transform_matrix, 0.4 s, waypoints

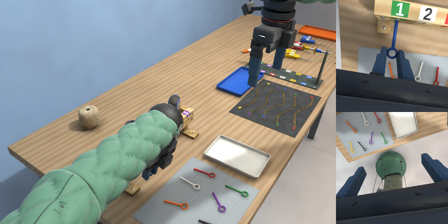R 622 -161 1175, 0 0 -100, 0 -100 0, 110. L 791 72 892, 26 0 -97, 1 -100 0, 20. Camera 339 497 1526, 55 -61 -57, -74 -68 1
right matrix: 1.000 0.000 -0.002 0.622 0.000 -1.000 0.000 -0.161 -0.002 0.000 -1.000 1.175; gripper: 0.110
left matrix: 0.966 0.013 0.259 0.791 0.013 -1.000 0.001 0.072 0.259 0.002 -0.966 0.892; gripper: 0.020

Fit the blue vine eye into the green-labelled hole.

right matrix: 1.000 0.000 -0.001 0.622 0.000 -1.000 -0.001 -0.161 -0.001 0.001 -1.000 1.175
left matrix: 0.965 0.013 0.261 0.802 0.013 -1.000 0.002 0.074 0.261 0.002 -0.965 0.892; gripper: 0.000
